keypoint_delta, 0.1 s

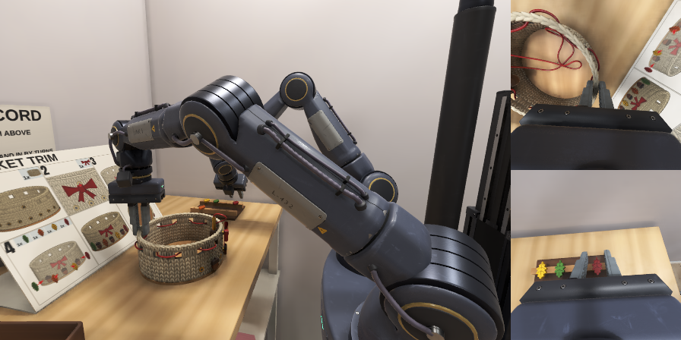R -72 290 952, 16 71 69, 98 0 -22, 30. L -271 262 569, 0 100 0, -99 0 -10, 11. Base. Camera 347, 0 20 98, 100 -1 0

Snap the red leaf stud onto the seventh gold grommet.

R498508494 L500500500511500501489500499 B500500500
